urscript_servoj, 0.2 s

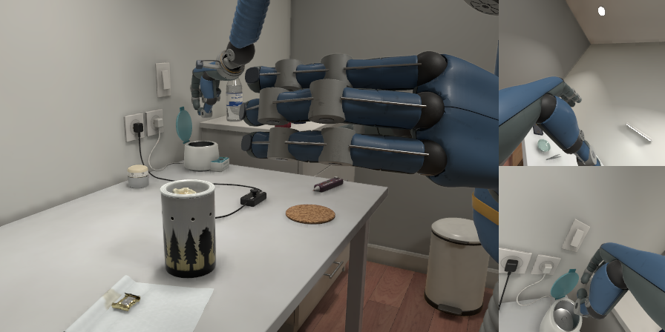R joints 119 32 -47 87 21 19 26, 472 -1062 199, 14 -35 -93, 9 -93 36, 5, tips 29 53 176, 32 98 179, 11 70 120, -18 64 106. L joints 93 36 44 137 -38 96 6, 590 45 353, 62 -77 -15, -75 -54 -38, 154, tips 26 17 196, 37 -167 199, 7 -168 200, -22 -169 194. Torso joints 298. Camera 801 468 429, -30 -92 -26, -95 31 0
servoj([2.0718, 0.5583, -0.8277, 1.5180, 0.3677, 0.3375, 0.4562]) # right
rq_move(247) # right
set_thumb([0.029, 0.053, 0.176]) # right
set_index([0.032, 0.098, 0.179]) # right
set_middle([0.011, 0.070, 0.120]) # right
set_ring([-0.018, 0.064, 0.106]) # right
servoj([1.6172, 0.6229, 0.7738, 2.3873, -0.6685, 1.6679, 0.1120]) # left
rq_move(0) # left
set_thumb([0.026, 0.017, 0.196]) # left
set_index([0.037, -0.167, 0.199]) # left
set_middle([0.007, -0.168, 0.200]) # left
set_ring([-0.022, -0.169, 0.194]) # left
set_torso([0.298])

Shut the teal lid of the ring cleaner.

servoj([2.0728, 0.5595, -0.8278, 1.5180, 0.3670, 0.3368, 0.4571]) # right
set_thumb([0.032, 0.054, 0.177]) # right
set_index([0.031, 0.100, 0.180]) # right
